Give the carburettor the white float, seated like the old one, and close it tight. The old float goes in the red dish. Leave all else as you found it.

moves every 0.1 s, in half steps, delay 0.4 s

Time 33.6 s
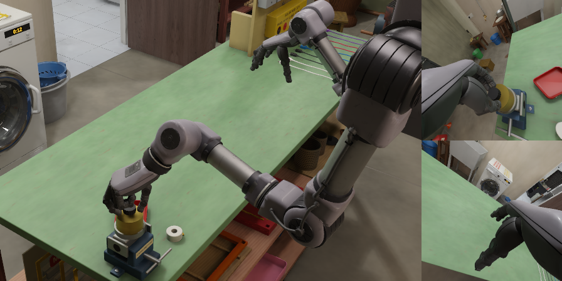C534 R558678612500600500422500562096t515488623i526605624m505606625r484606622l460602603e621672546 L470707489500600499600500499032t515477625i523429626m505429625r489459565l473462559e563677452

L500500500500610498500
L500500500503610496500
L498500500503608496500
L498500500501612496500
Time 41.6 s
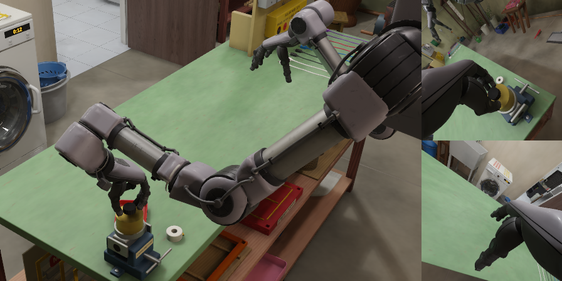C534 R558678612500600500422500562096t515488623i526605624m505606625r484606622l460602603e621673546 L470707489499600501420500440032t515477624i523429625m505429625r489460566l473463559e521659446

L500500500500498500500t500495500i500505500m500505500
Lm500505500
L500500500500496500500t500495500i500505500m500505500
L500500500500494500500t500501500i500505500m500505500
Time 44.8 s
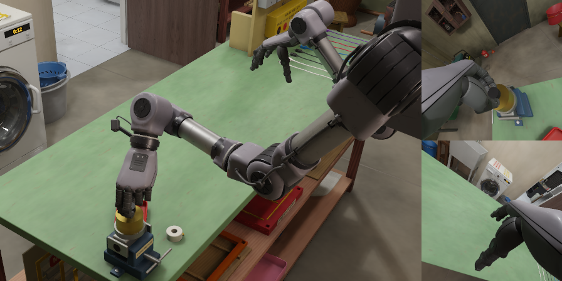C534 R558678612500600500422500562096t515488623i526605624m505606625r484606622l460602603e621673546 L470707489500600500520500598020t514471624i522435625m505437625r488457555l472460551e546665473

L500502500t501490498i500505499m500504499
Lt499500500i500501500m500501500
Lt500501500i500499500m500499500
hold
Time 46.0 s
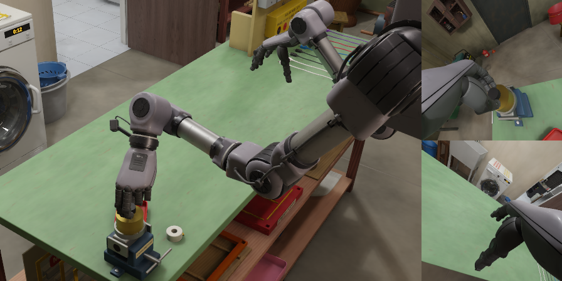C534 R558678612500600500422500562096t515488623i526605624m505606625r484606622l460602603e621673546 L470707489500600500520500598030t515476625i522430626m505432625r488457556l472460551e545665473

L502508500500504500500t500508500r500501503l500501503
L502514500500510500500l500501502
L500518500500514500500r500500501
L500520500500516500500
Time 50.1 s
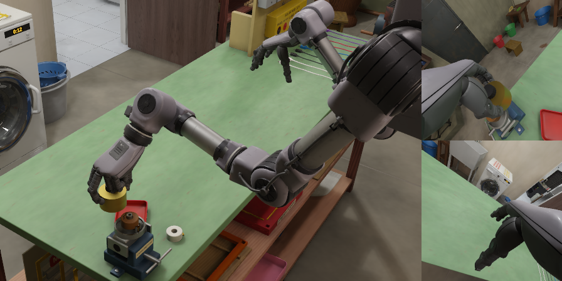C534 R558678612500600500422500562096t515488623i526605624m505606625r484606622l460602603e621673546 L459702496500600500577500564054t515489625i524419625m505420625r488458556l473461552e548668469

L479508512500538500500
L481508512500538500500
L479508512502536500500
L481510514502536500500
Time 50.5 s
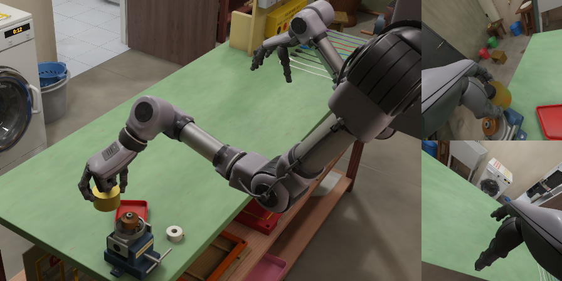C534 R558678612500600500422500562096t515488623i526605624m505606625r484606622l460602603e621673546 L455704498500600500592500540054t514489625i524419625m505420625r488458556l472461551e547669466

L479512512500538500500
L481514512500538500500
L479520512500538500500
L481530512502536500500
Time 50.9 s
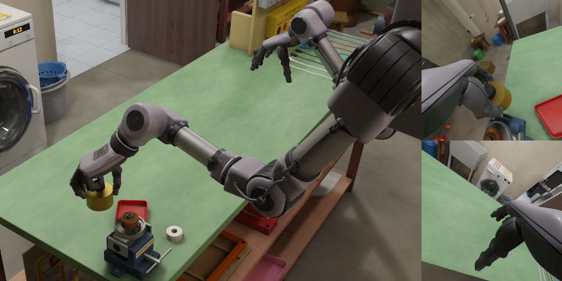C534 R558678612500600500422500562096t515488623i526605624m505606625r484606622l460602603e621673546 L450706501500600500600500509054t514489625i524419625m505420625r488458556l472461551e545669463

L483554511502530500500t503474496r500499499l500499500
L488580508500522500500
L495598505500512500500
L500600502
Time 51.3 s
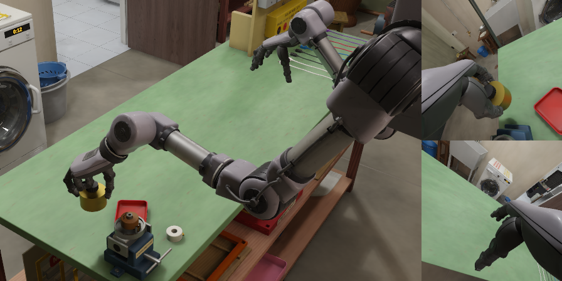C534 R558678612500600500422500562096t515488623i526605624m505606625r484606622l460602603e621673546 L446709504500600499599500484054t514489625i524419625m505420625r488458556l472461551e541668460

L502590498
L502568500
L500544500
L502526502
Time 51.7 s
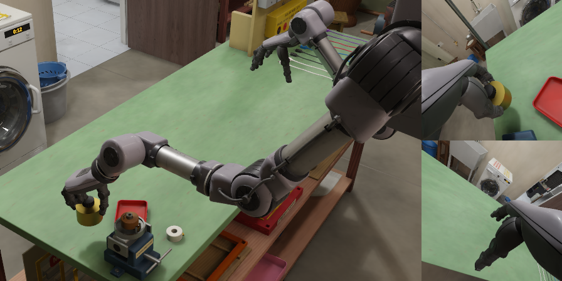C534 R558678612500600500422500562096t515488623i526605624m505606625r484606622l460602603e621673546 L443722506500600499594499465054t515489625i524419625m505420625r488457555l472460551e537666460

L502510500
L504508499
hold
hold
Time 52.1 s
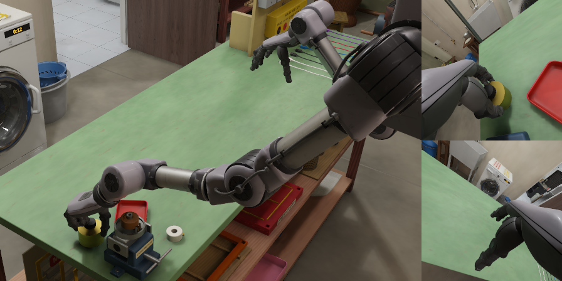C534 R558678612500600500422500562096t515488623i526605624m505606625r484606622l460602603e621673546 L443739506500600500593500464054t515489625i524419625m505420625r488457555l472460551e533663464

L502500500500500500500
hold
hold
hold
Lt502478497i499511499m500512498
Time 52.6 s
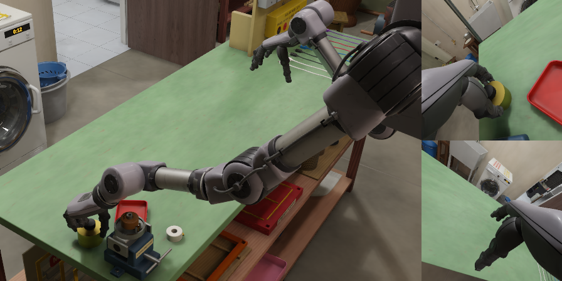C534 R558678612500600500422500562096t515488623i526605624m505606625r484606622l460602603e621673546 L442741506499600500593500464054t515489625i524420625m505420625r488457555l472460551e533663464

L502504498t501491499i500505499m500505499
L503508496t500501500i500499500m500500499
L505510497m500499500
Li500499500
Lt500499500i500499500m500499500
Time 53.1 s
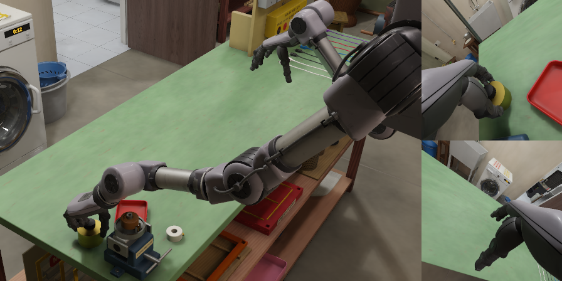C534 R558678612500600500422500562096t515488623i526605624m505606625r484606622l460602603e621673546 L442740506499600500593500464054t515489625i524420625m505420625r488457555l472460551e533663464

Lt500502500i500498500m500498500
L500500500t500506500i501494500m500493500r500501502l500501502
Lm500493500r500502506l500501504
Lt500502500m500496500r500502508l500501504
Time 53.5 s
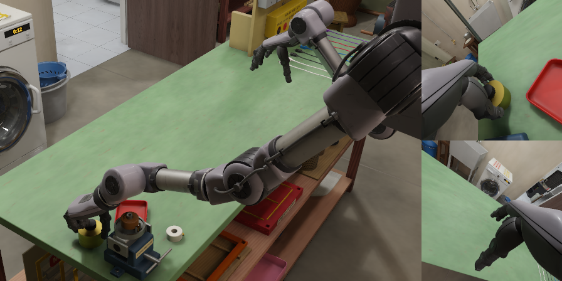C534 R558678612500600500422500562096t515488623i526605624m505606625r484606622l460602603e621673546 L443742506499600500593501464058t515491624i524418625m505418625r488457555l472460551e533663464

Lt500499500i500499500r500502506l500501505
Lr500501505l500501504
L500498500l500501504
L500486500
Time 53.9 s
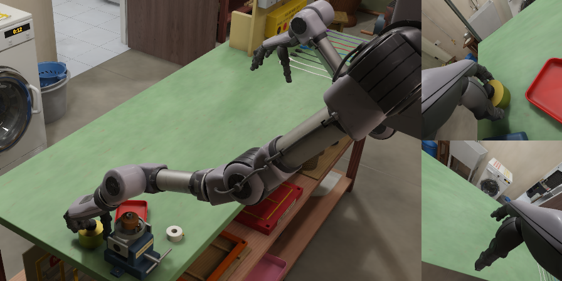C534 R558678612500600500422500562096t515488623i526605624m505606625r484606622l460602603e621673546 L443742506500600500593500464068t515496625i524413625m505413625r488458558l472461553e533663464

L500470500
L500446500
L500424498
L502410498500506498500
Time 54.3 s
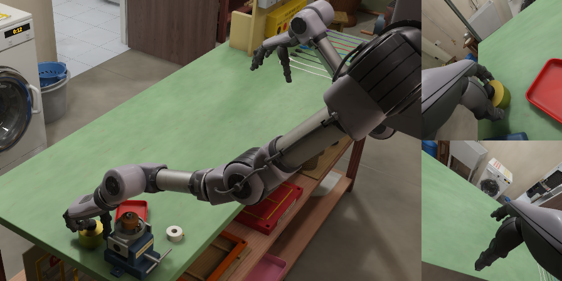C534 R558678612500600500422500562096t515488623i526605624m505606625r484606622l460602603e621673546 L443741506499600500593500464068t515495625i524411625m505412625r489460565l473462558e533663464

L507410495500514498500
L512434490500524500500
L517456487498532500500
L519476488498536500500
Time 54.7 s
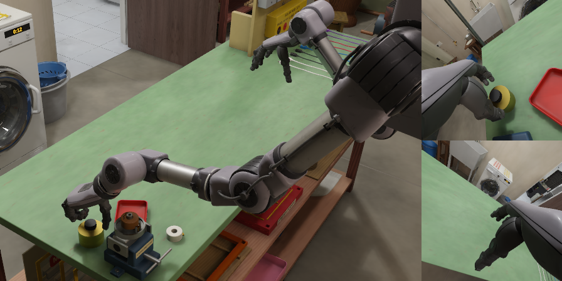C534 R558678612500600500422500562096t515488623i526605624m505606625r484606622l460602603e621672546 L443733506499600500593501464068t515495625i524412625m505412625r489460566l473462560e537666461

L519482488500538500500
L519488486500538498500
L519492486500536498500
L519494488500536498500
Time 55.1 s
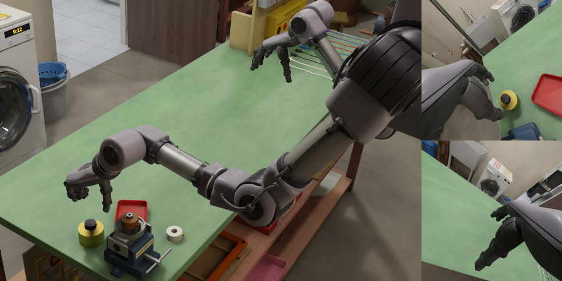C534 R558678612500600500422500562096t515488623i526605624m505606625r484606622l460602603e621673546 L446716504499600500586500450068t515495625i524412625m505412625r489460566l473462560e539669455

L517494487500536498500
L517492487500536500500
L519494488500536500500
L519494488500536498500
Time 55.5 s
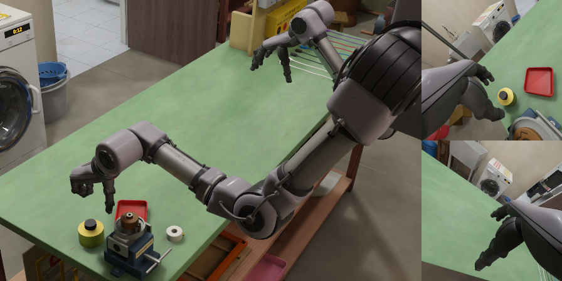C534 R558678612500600500422500562096t515488623i526605624m505606625r484606622l460602603e621673546 L450713501499600500569500428068t515495625i524412625m505412625r489460566l473462560e538669447

L519494488500536498500
L517492487502536500500
L519494488500536498500
L519494488500536498500
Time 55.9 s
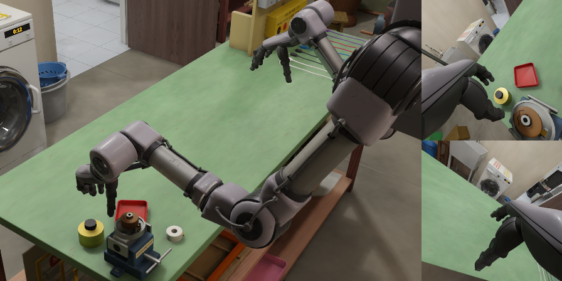C534 R558678612500600500422500562096t515488623i526605624m505606625r484606622l460602603e621672546 L453712499499600499550500414068t515495625i524412625m505412625r489460566l473462560e536669441

L517494487500536498500
L519494486500536500500
L519494488500536500500
L519494488500536498500
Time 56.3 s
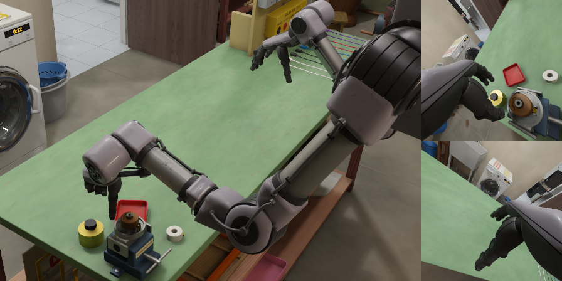C534 R558678612500600500422500562096t515488623i526605624m505606625r484606622l460602603e621673546 L458710496499600500522500402068t515495625i524412625m505412625r489460566l473462560e533667436

L519494488500536498500
L519494488500536500500
L519494488498536500500
L517494487498534500500
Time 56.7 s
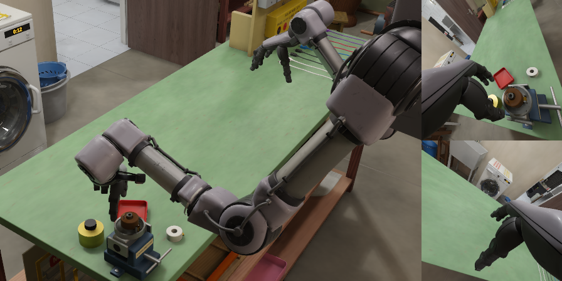C534 R558678612500600500422500562096t515488623i526605624m505606625r484606622l460602603e621673546 L462709494499600500499500400068t515495625i524412625m505412625r489460566l473462560e530666433

L517494489500532498500
L514496491500526498500
L509496494500518500500
hold
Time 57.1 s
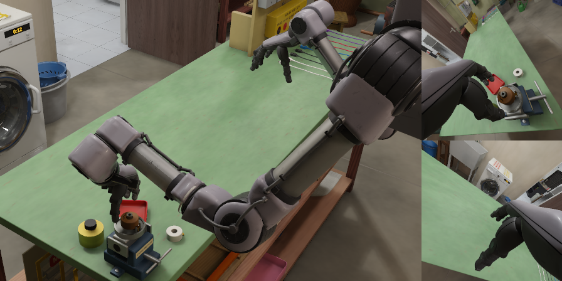C534 R558678612500600500422500562096t515488623i526605624m505606625r484606622l460602603e621673546 L467708491499600500468500405068t515495625i524412625m505412625r489460566l473462560e528664433

hold
hold
L500500500500502500500
hold
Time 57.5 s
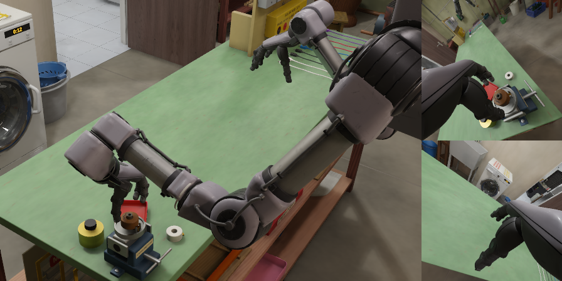C534 R558678612500600500422500562096t515488623i526605624m505606625r484606622l460602603e621673546 L469707489499600500451500413068t515495625i524412625m505412625r489460566l473462560e526663434

hold
hold
L500512500t500498500i500503500m500503500
L500524500t500494500i499506500m500505500
